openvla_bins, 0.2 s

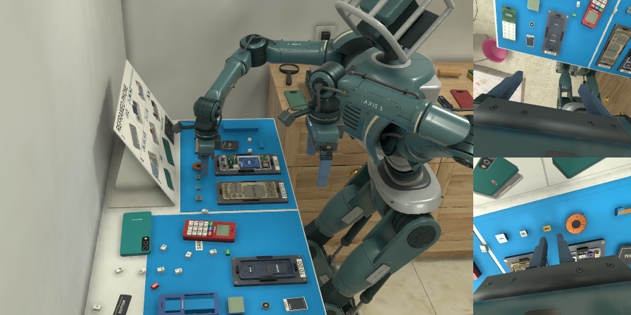R -97 34 1688, -7 82 57, -8 -58 81, 20. L 176 16 1232, -3 82 57, -8 -57 82, 110. Base. Camera 1032, 3 -82 -57

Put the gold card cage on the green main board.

116 133 125 128 131 123 47 128 128 128 128 128 128 255 128 128 128
